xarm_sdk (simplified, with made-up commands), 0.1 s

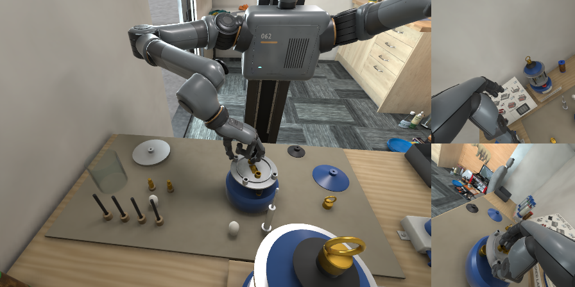R 522 -143 139, 4 7 -100, 5 100 7, 44, tips 17 18 124, 26 77 125, 6 78 126, -14 43 56. L 610 120 500, -1 0 -100, -100 0 1, 96, tips 17 13 122, 29 -106 123, 6 -107 125, -18 -107 121. Base. Camera 952 -176 562, -75 -7 -66, -8 100 -2
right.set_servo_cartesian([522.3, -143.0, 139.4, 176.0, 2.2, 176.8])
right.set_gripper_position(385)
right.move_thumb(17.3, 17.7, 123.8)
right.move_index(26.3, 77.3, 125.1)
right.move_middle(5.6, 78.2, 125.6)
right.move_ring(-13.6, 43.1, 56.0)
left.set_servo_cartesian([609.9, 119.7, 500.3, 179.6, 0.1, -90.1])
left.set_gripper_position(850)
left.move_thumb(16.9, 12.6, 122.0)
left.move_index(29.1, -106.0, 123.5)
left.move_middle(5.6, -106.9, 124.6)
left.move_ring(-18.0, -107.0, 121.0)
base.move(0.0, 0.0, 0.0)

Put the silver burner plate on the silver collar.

right.set_servo_cartesian([523.3, -144.2, 132.3, 175.9, 2.2, 176.8])
right.set_gripper_position(251)
right.move_thumb(19.1, 40.2, 119.0)
right.move_index(25.3, 65.0, 123.1)
right.move_middle(5.6, 64.5, 121.7)
right.move_ring(-13.5, 43.1, 55.9)
left.set_servo_cartesian([610.3, 119.6, 500.1, 179.6, 0.1, -90.0])
